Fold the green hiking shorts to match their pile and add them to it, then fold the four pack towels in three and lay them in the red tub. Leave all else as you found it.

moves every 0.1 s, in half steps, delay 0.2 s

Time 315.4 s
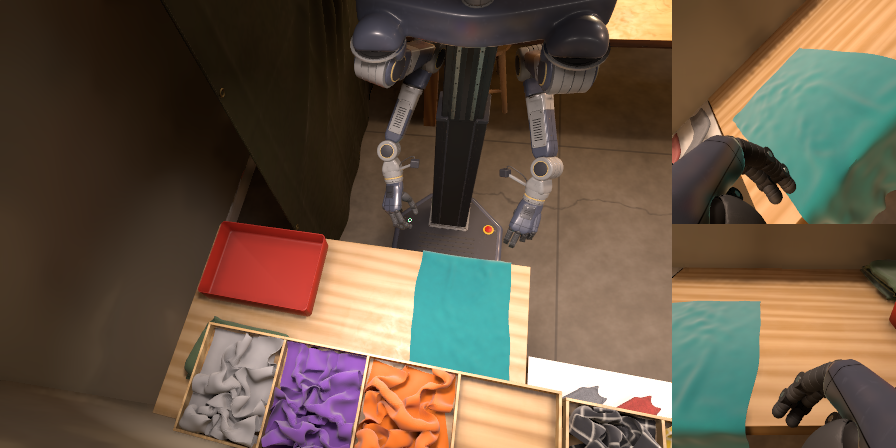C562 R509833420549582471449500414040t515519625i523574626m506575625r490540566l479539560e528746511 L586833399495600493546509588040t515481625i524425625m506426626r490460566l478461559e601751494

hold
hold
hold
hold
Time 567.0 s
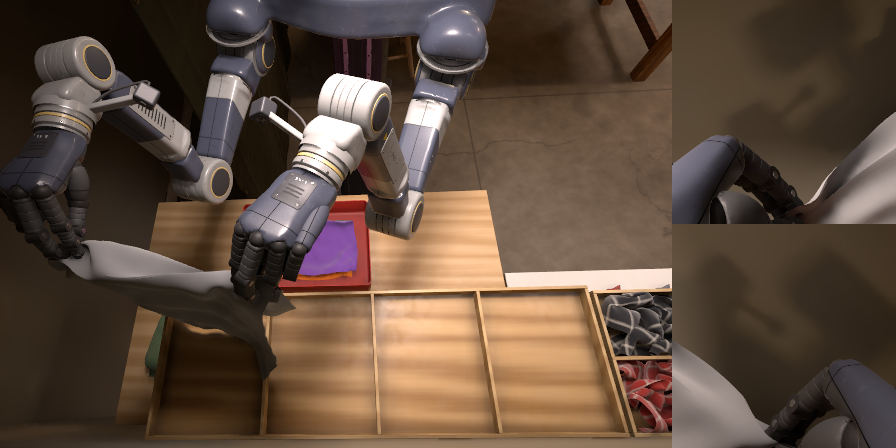C566 R416600289500567426500426433000t513536624i523547625m506550626r490543556l478542551e425660347 L473600277466567434531574559000t516461625i523447626m507449627r490457556l478458551e520659327

R500492507498500499500
L503498502
hold
hold
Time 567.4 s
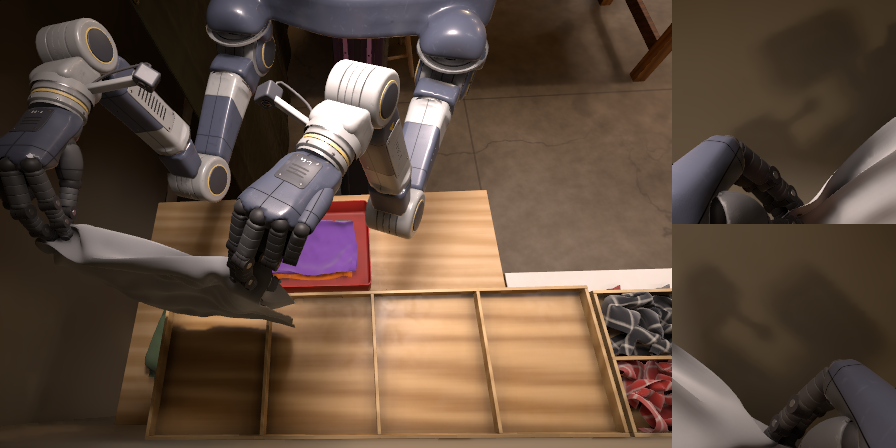C566 R416596291499564424499424436000t513536624i523548625m506550626r490543556l478542551e425659347 L474596278464564432531577556000t516461625i523447626m507449627r490457556l478458551e520658327

hold
hold
hold
hold
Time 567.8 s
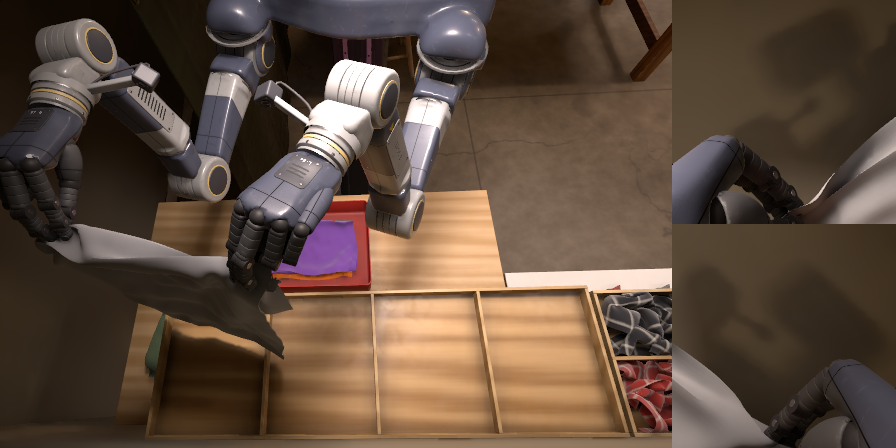C566 R416596291499564424499424436000t513536624i523548625m506550626r490543556l478542551e425659347 L474596278464564432531577556000t516461625i523447626m507449627r490457556l478459551e520658327

B498501501
B491505507
B480511515
B468518524
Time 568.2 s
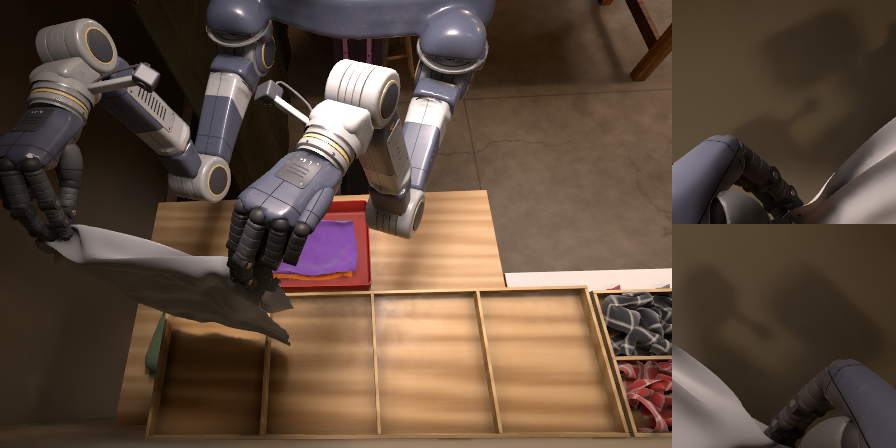C566 R417597291500565424499424435000t513536624i523548625m506550626r490543556l478542551e427659348 L474596278464564432531577556000t516461625i523447626m507449627r490457556l478458551e522658329

B458523530
B451526535
B448527538
B448527538
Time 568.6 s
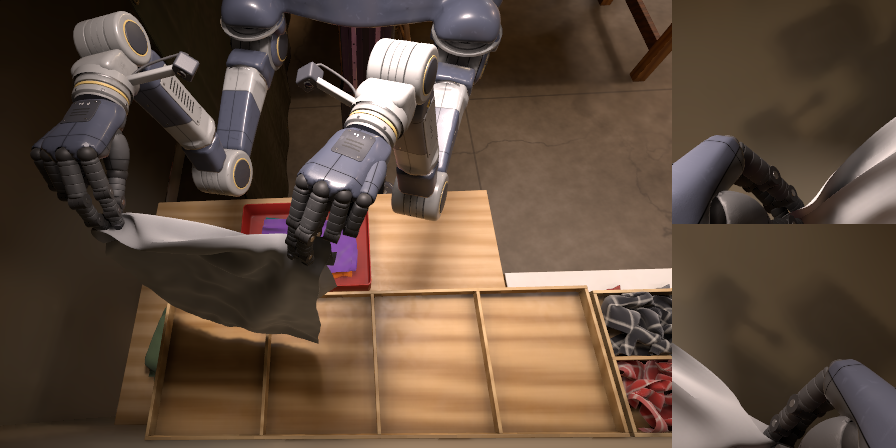C566 R439597299506564424505424436000t513536624i523548625m506550626r490543556l478542551e447658357 L498596290469564430526577559000t516461625i524447626m507449627r490457556l478459551e544658346

B451526535
B457522531
B466518525
B477512517
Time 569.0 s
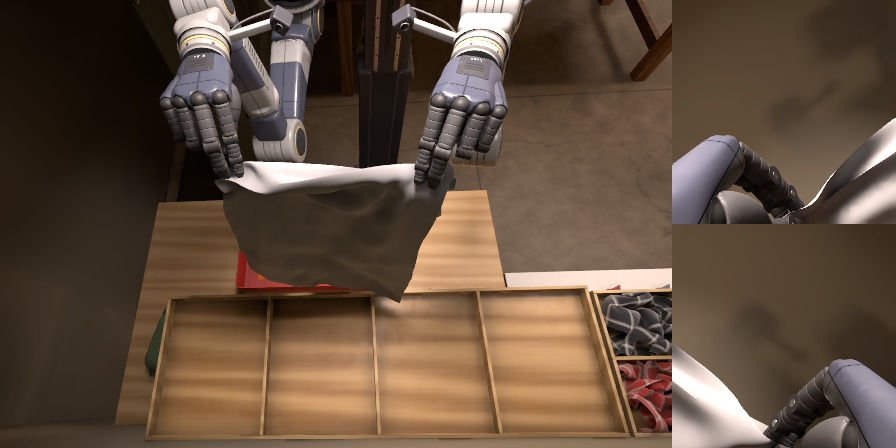C566 R471596314514564425512423437000t513536624i523548625m506550626r490543556l478542551e470659371 L530596312477564427519577561000t516461625i524447626m507449627r490457556l478458551e567658371

B489506508
hold
hold
hold
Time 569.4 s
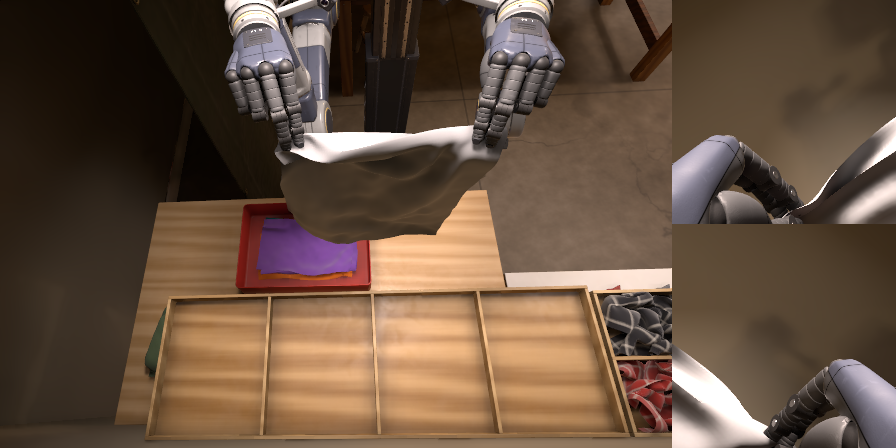C566 R483596320517564425515423438000t513536624i523548625m506550626r490543556l478542551e477659375 L542596321480564426516577562000t516461625i524447626m507449627r490457556l478459551e574658379

hold
hold
hold
hold
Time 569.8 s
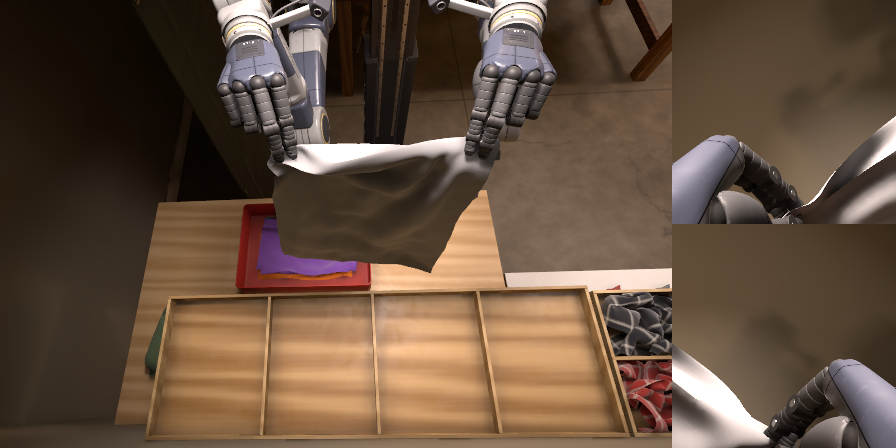C566 R481597318518565426515424437000t513536624i523548625m506550626r490543556l478542551e477659375 L540597319481564426517576562000t516461625i524447626m507449627r490457556l478459551e573658378

hold
hold
R499500502 L499500502
L501498505
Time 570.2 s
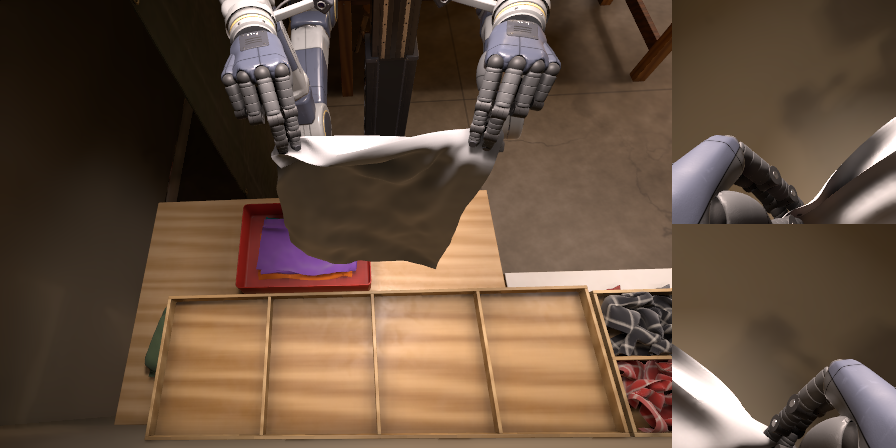C566 R481596319518564425515423437000t513536624i523548625m506550626r490543556l478542551e477659375 L540596320481564426516577562000t516461625i524447626m507449627r490457556l478459551e574658379

hold
hold
hold
R513500505 L517498507
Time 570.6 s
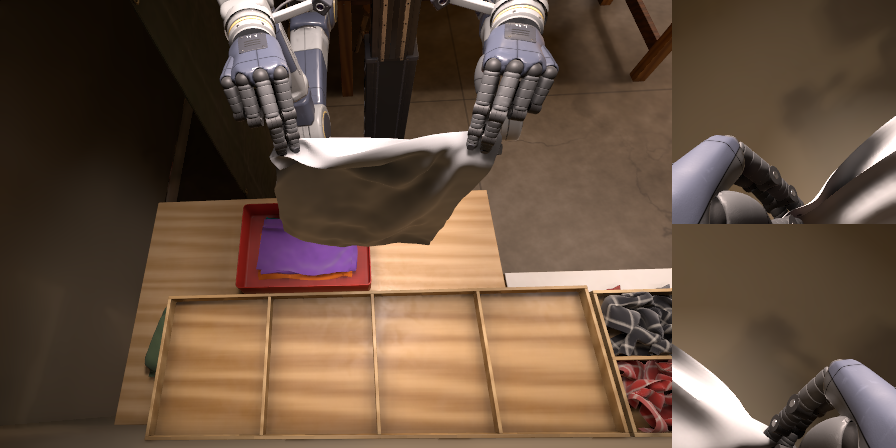C566 R481596319518564426515424437000t513536624i523548625m506550626r490543556l478542551e477658375 L540596320481564426516577562000t516461625i524447626m507449627r490457556l478459551e573658379

R529500510 L532500512
R544502516 L550502518
R557504522 L561504522
R563508523 L569508524
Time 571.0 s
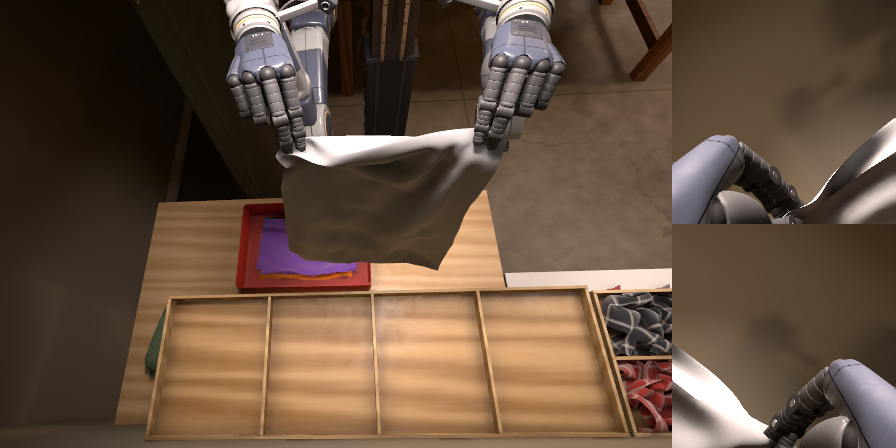C566 R485597320518564426514424437000t513536624i523548625m506550626r490543556l478542551e480659375 L544597321481564426517577562000t516461625i524447626m507449627r490457556l478459551e576659378

R566512522 L572512524
R565516520 L571518521
R564522517 L570524518
R559530514502500501500 L568528514503498499500
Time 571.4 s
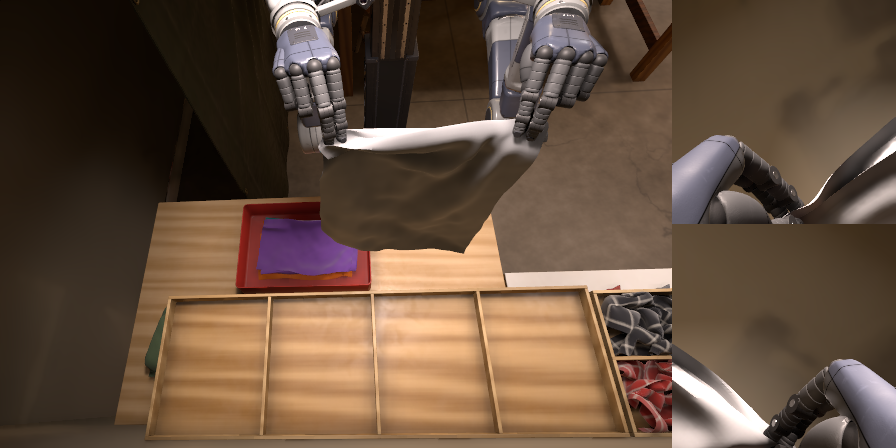C566 R499599325517564425515423437000t513536624i523548625m506550626r490543556l478542551e487663376 L559599326480564426516577562000t516461625i524447626m507449627r490457556l478459551e584663379

R556538512506500501500 L563536511505498499500
R549544508509500501500 L557544510506498497500
R543550506508500502500 L551552509508498498500
R538556506506502501500 L544556507508498498500
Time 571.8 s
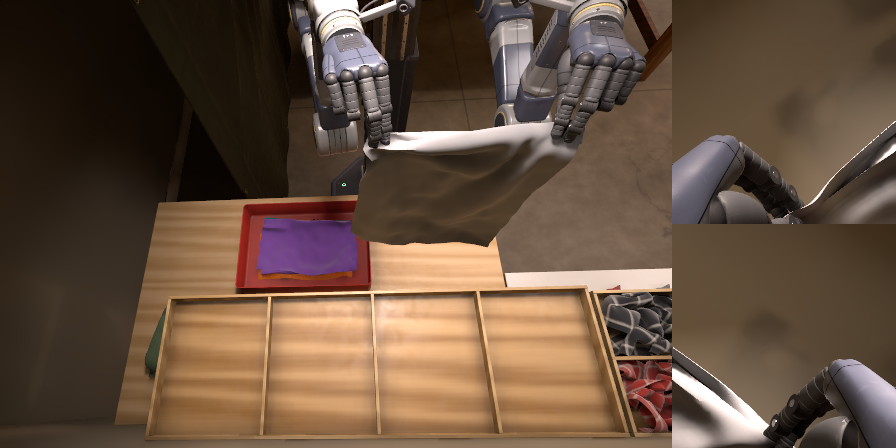C566 R513606327517566427515425435000t513536624i523548625m506550626r490543556l478542551e493669379 L572606328481566427516575564000t516461625i524447626m507449627r490457556l478459551e590669381

R532560505506502501500 L541558505506498497500
R527562505506500501500 L535560504506498497500
R523564504506500501500 L530564504506498497500
R517566503508502502500 L526566504507498500500
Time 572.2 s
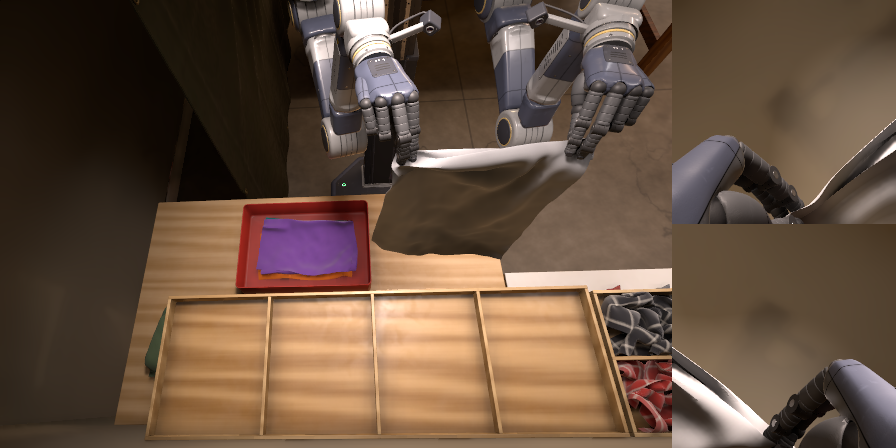C566 R522619328516570430516429432000t513536624i523548625m506550626r490543556l478542551e495679384 L582619329483570430517572568000t516461625i524447626m507449627r490457556l478458551e594679386

R513566501508502502500 L522566502508498498500
R511566497508502502500 L517566498508498498500
R508568495509502501500 L515568497508498498500
R506568494509500501500 L515570495508498498500
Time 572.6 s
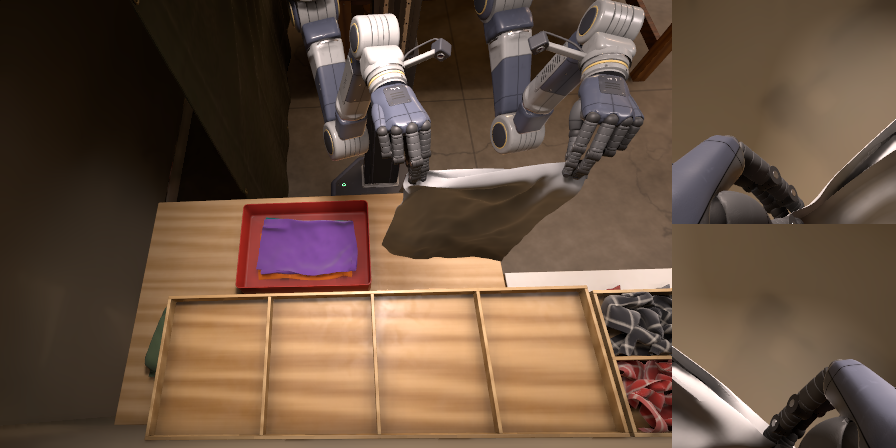C566 R527634328514574434516433428000t513536624i523548625m506550626r490543556l478542551e495689390 L586634330484574434517568572000t516461625i524447626m507449627r490457556l478459551e594690393

R506568494508500502500 L511568493508498498500
R502570492508502502500 L510568492506498497500
R501568491508502502500 L510568492506498497500
R499564490506502501500 L508564491508498498500
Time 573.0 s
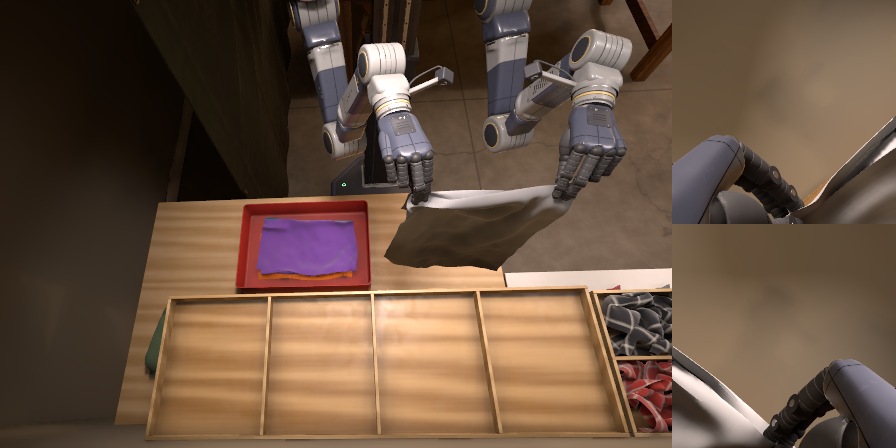C566 R529649326513578439516437424000t513537624i523548625m506550626r490543556l478542551e493698398 L589649328485578439517563576000t516461625i524447626m507449627r490457556l478459551e593700401

R497560489506502501500 L506558490506498497500
R494548490506500501500 L503548490504498498500
R494534494504500500500 L501534494504500498500
R492518498 L503518499
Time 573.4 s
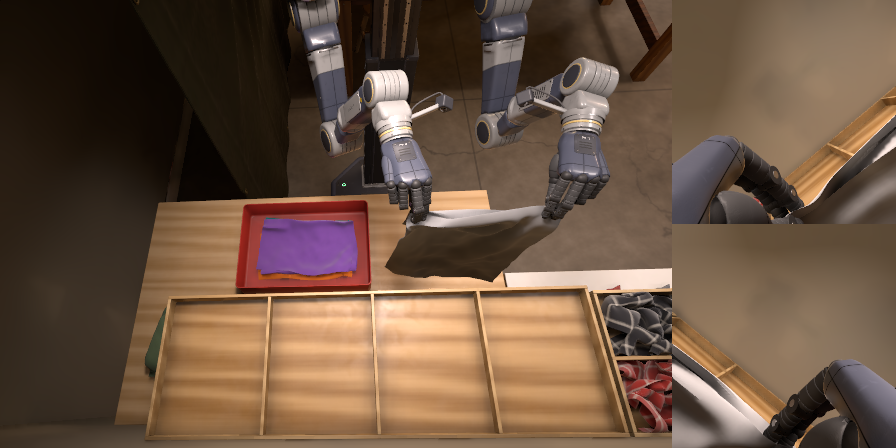C566 R530663324512581443516442421000t513537624i523548625m506550626r490543556l478542551e491704404 L590663325487581443518559579000t516461625i524447626m507449627r490457556l478459551e592706408

hold
R495500501 L503500502500498500500
hold
hold
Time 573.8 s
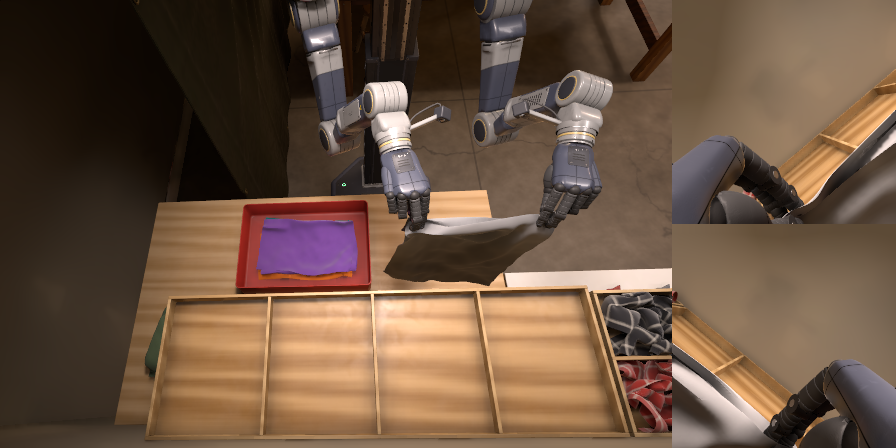C566 R530666323512582444517442420000t513537624i523548625m506550626r490543556l478542551e491705405 L590667325487582444518558580000t516461625i524447626m507449627r490457556l478459551e591707410

R493500500
hold
hold
hold
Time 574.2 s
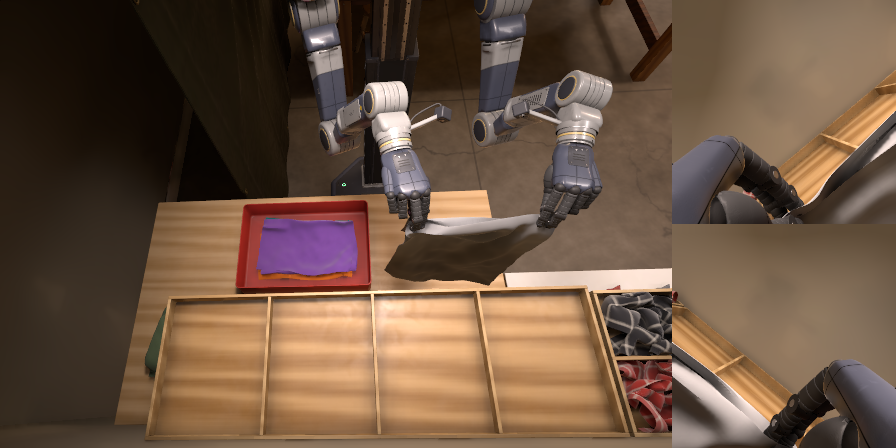C566 R530666323512582444517443420000t513537624i523548625m506550626r490543556l478542551e491705405 L590667325487582444518558580000t516461625i524447626m507449627r490457556l478459551e591707410

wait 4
R493508491 L501502494501500498500
R494520483502502501500 L500510484504500498500
R494532475504502500500 L499520474504498498500
R494542471506500501500 L499530469505498499500
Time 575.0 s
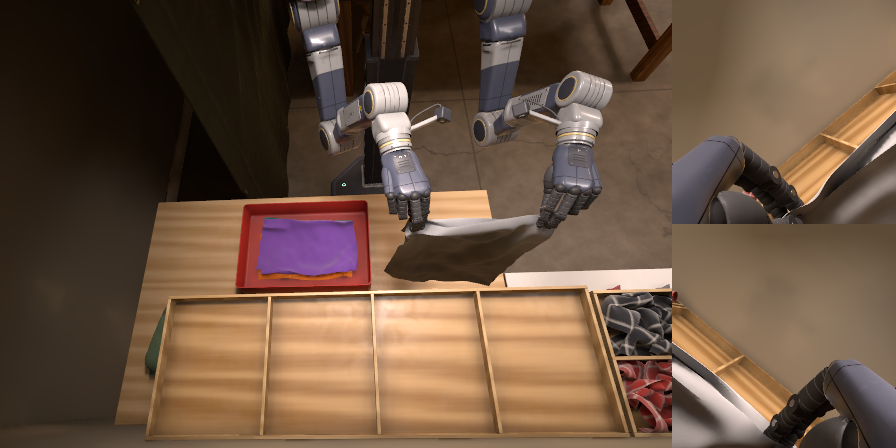C566 R530668322512582444517443420000t513537624i523548625m506550626r490543556l478542551e490705405 L590667324487582444518557580000t516461625i524447626m507449627r490457556l478459551e591706409

R495550469506500501500 L498540471508500498500
R495558474508500502500 L498546476508500498500
R495562481509500501500 L498554483508500498500
R495564488509500501500 L499560490509500496500
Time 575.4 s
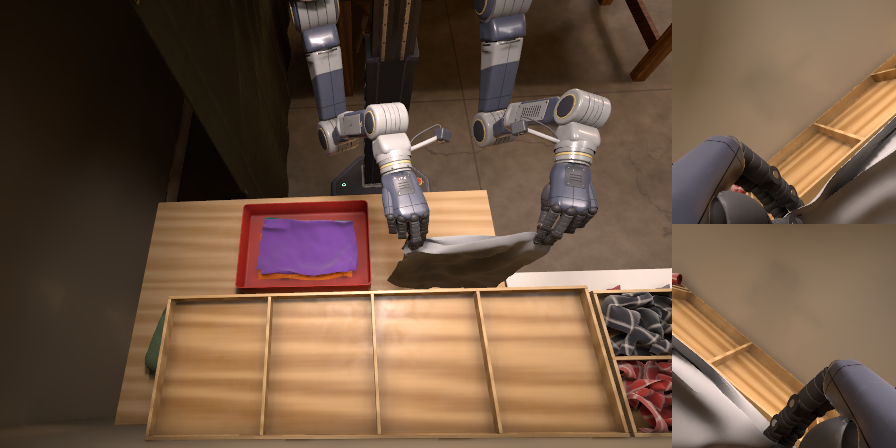C566 R530678315510585448517447417000t513537624i523548625m506550626r490543556l478542551e489706407 L589675317488585449519552583000t516461625i524447626m507449627r490457556l478459551e591707409

R495564497508500502500 L499564497509500496500
R494564506508500502500 L500564504506500497500
R495560520506500501500 L500558521505500499500
R495554536506500501500 L499552537505500499500
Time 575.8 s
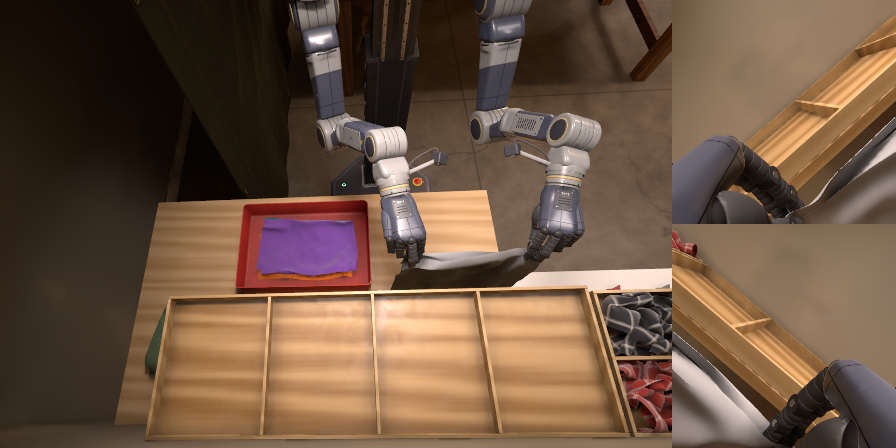C566 R530692313509588453518452414000t513537624i523548625m506550626r490543556l478542551e487710412 L589689315490589455520546586000t516461625i524447626m507449627r490457556l478459551e590710415

R496548546506500501500 L500546547505500499500
R496544551506500501500 L500542551506500497500
R494540554506500501500 L500538556506500497500
R495538555508500502500 L500536556506500497500
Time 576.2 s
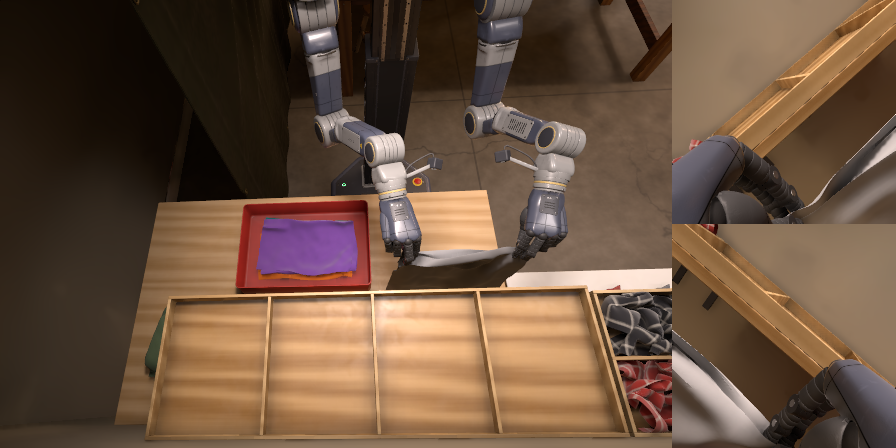C566 R530704321509590457519456412000t513537624i523548625m506550626r490543556l478542551e485715421 L589700323490590459520543588000t516461625i524447626m507449627r490457556l478459551e588715425

R495538555508500502500 L500538556508500498500
R494540554509498501500 L499540553511502497500
R495542553511498502500 L499540553511502497500
R496542551512500503500 L499540553511502497500
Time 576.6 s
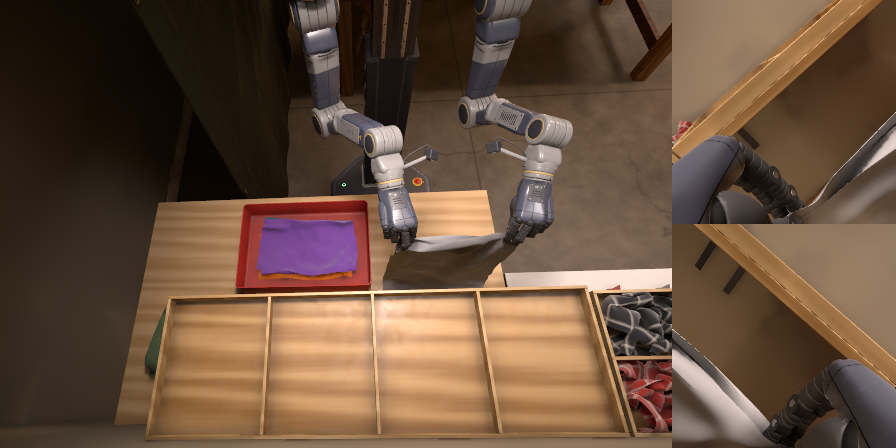C566 R530712333508592462519461410000t513537624i523548625m506550626r490543556l478542551e482718432 L589709335491593464521537590000t516461625i524447626m507449627r490457556l478459551e586719436

R496542551512500503500 L500542551511500497500
R496544551511498504500 L500542551511500497500
R496544551511498504500 L500542551511502497500
R496544551512498503500 L500542551511502497500
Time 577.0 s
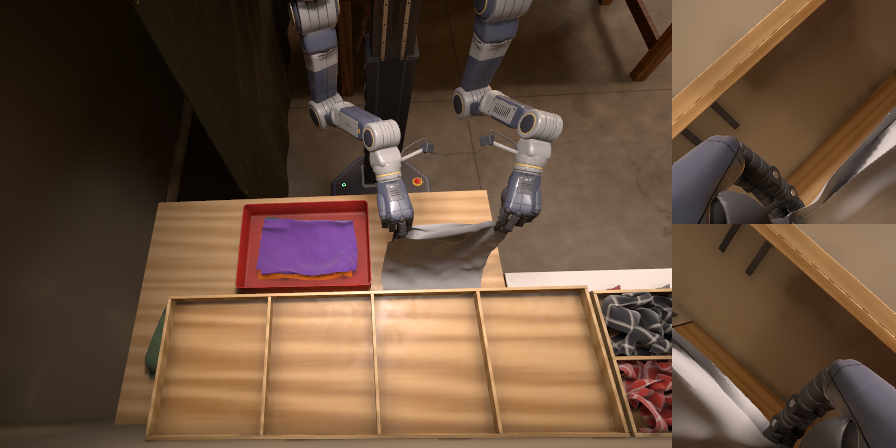C566 R529721344507595470521469407000t513537624i523548625m506550626r490543556l478542551e480720441 L588718346493595471522530593000t516461625i524447626m507449627r490457556l478459551e584720447

R496546551512498503500 L501544549512502495500
R495546548512500503500 L499546548512502495500
R495546548512500503500 L499546548511500497500
R496548546512498503500 L502546548509500496500
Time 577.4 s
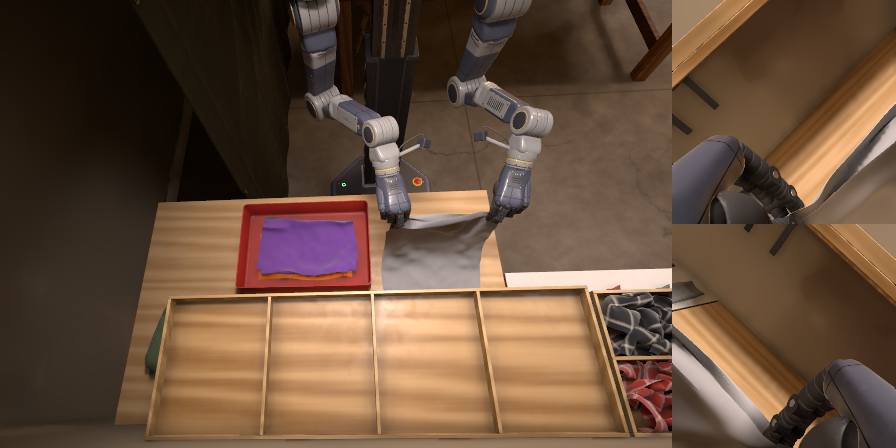C566 R529731356505597478523477405000t513537624i523548625m506550626r490543556l478542551e477720449 L588728357494598479525521595000t516461625i524447626m507449627r490457556l478459551e581720458

R496550546512498503500 L502550548510502494500
R495552544511498504500 L500554547512502495500
R495552541513498505500 L500556547512500495500
R496554539514500504500 L501556545512502495500
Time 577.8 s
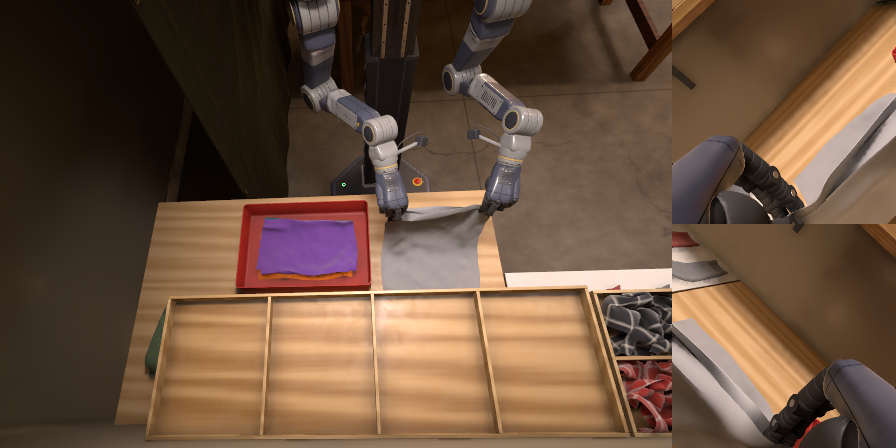C566 R529742366504599486524486404000t513537624i523548625m506550626r490543556l478542551e474720457 L588739367497599487526513596000t516461625i524447626m507449627r490457556l478459551e579718469

R496556539514500504500 L501558545512502495500
R496554539512498503500 L501558545512502495500
R495554544512498503500 L500556547512502495500
R496552546514498504500 L499554548512500495500
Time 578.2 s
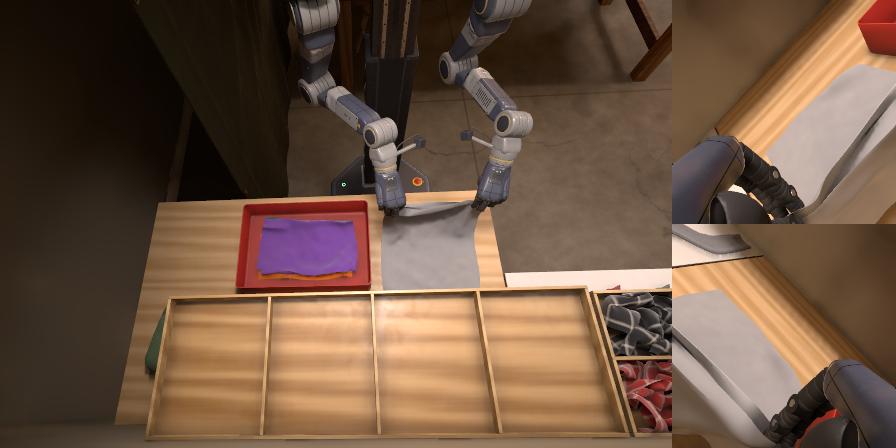C566 R529753374501600496525496403000t513537624i523548625m506550626r490543556l478542551e472719462 L587751377499600496527504596000t516461625i524447626m507449627r490457556l478459551e577716477

R495548548511498504500 L499552553511500497500
R496544551510500503500 L500548556509502496500
R496538551510500503500 L503542555508502495500
R495532548508498502500 L502536552506502497500
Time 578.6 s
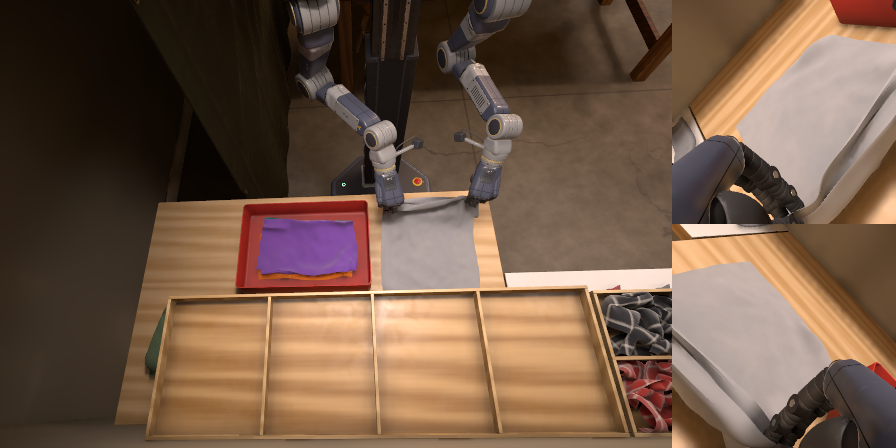C566 R528764384499600504526504404000t513537624i523548625m506550626r490543556l478542551e469718467 L587763388501600505527496596000t516461625i524447626m507449627r490457556l478459551e575712485

R496526539506500501500 L501528545505502499500
R494518529 L500522535504500498500
R494510518503500502500 L502512520
R496504507
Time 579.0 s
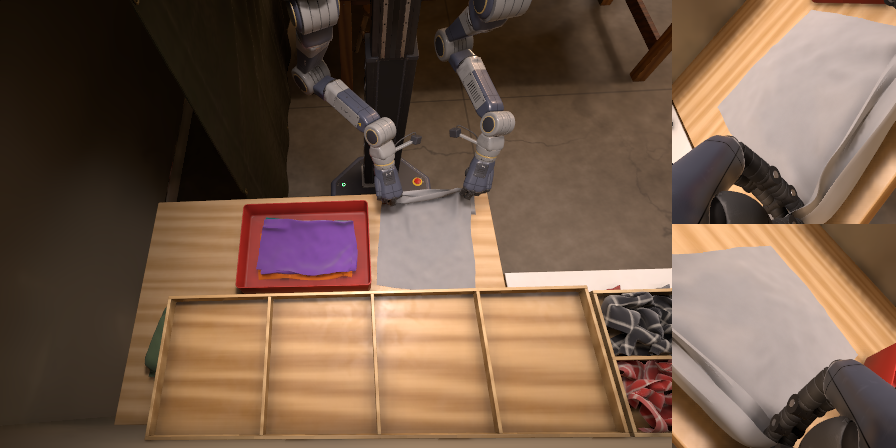C566 R528770393498600509526509404000t513537624i523548625m506550626r490543556l478542551e467716471 L587770398502600509528491595000t516461625i524447626m507449627r490457556l478459551e574708492

hold
hold
hold
L503500502
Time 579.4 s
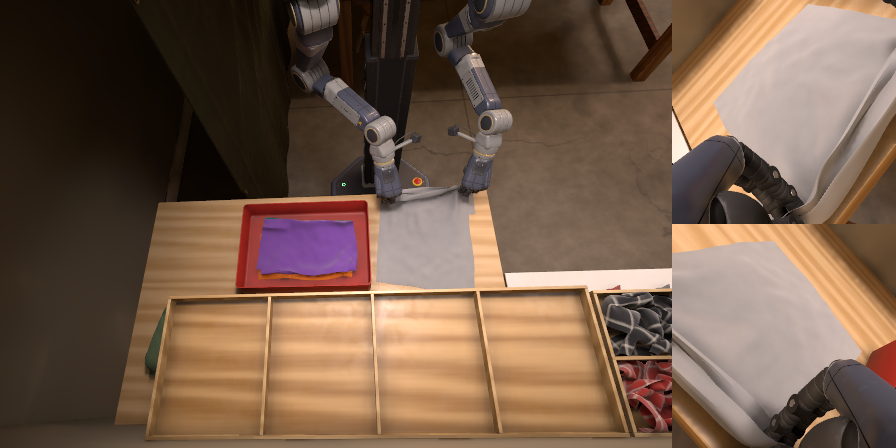C566 R528771395497599510526510404000t513537624i523548625m506550626r490543556l478542551e467716471 L586771400502600509528490596000t516461625i524447626m507449627r490457556l478459551e574708492

L503498502
R498486499 L505484499
R502468497 L509468496
R506454494 L513454494
R509446493 L516446496
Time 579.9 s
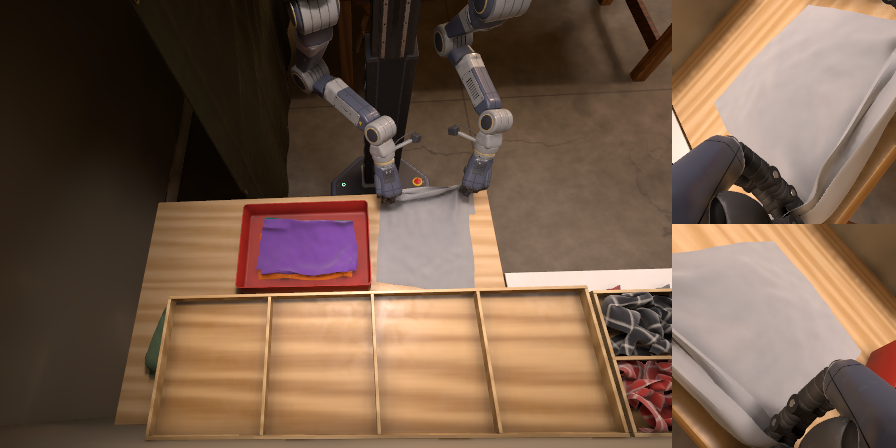C566 R528769394497599510526510404000t513537624i523548625m506550626r490543556l478542551e467716470 L587769400502600509528490596000t516461625i524447626m507449627r490457556l478459551e574708492

R510444499 L517444498
R510446503 L517446503
R508458510 L516456509
R508472514 L514472515
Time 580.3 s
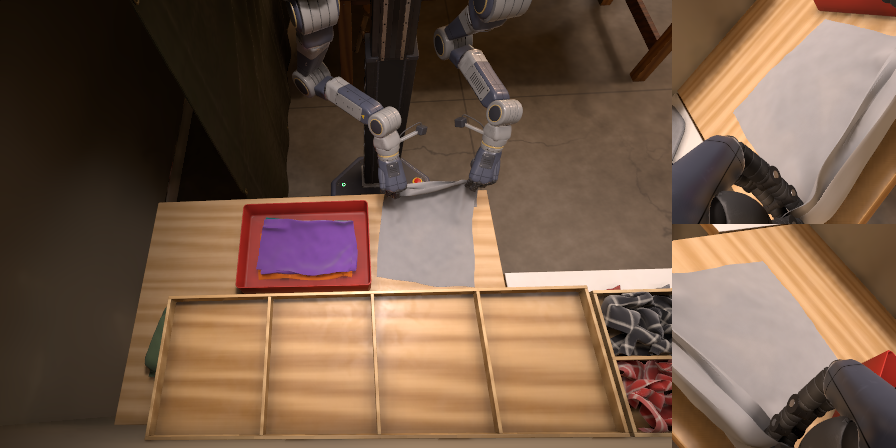C566 R531757394497599510526510404000t513537624i523548625m506550626r490543556l478542551e469718466 L590757399502600509528491596000t516461625i524447626m507449627r490457556l478459551e574709490

R504496516 L512498519
R503522518 L509522519
R502542517 L509540517
R499554513 L506552513
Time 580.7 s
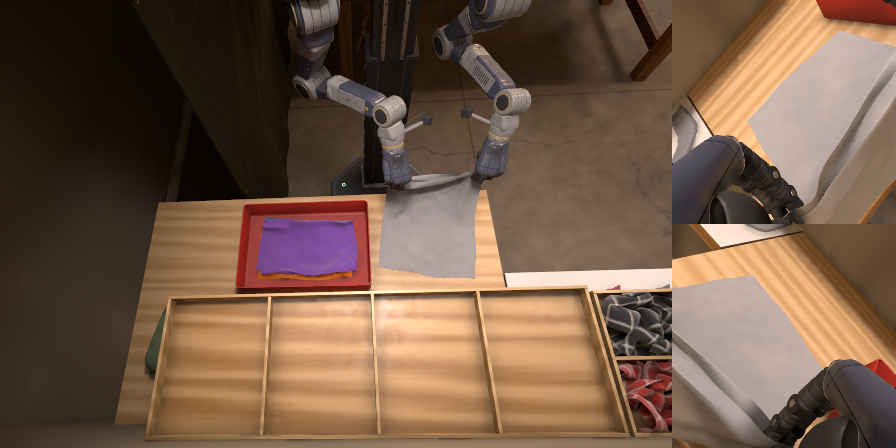C566 R533753396497599510526510404000t513537624i523548625m506550626r490543556l478542551e468718465 L592754402502600509528491596000t516461625i524447626m507449627r490457556l478459551e573708492

R497558510 L504558509
R494556506 L503554506
R494544503 L502542504
R495532501 L501530503
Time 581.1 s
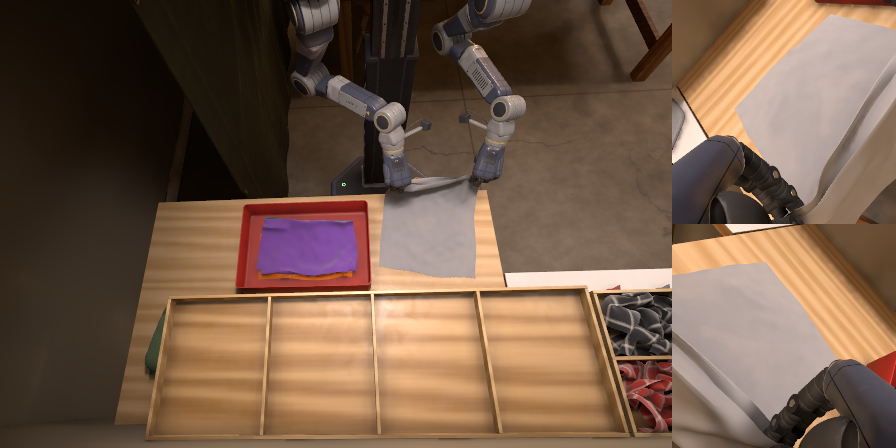C566 R534765399497599510527511404000t513537624i523548625m506550626r490543556l478542551e467717468 L592765404502600509528490596000t516461625i524447626m507449627r490457556l478459551e573707494

R495518501 L502516501
L503506502
hold
hold
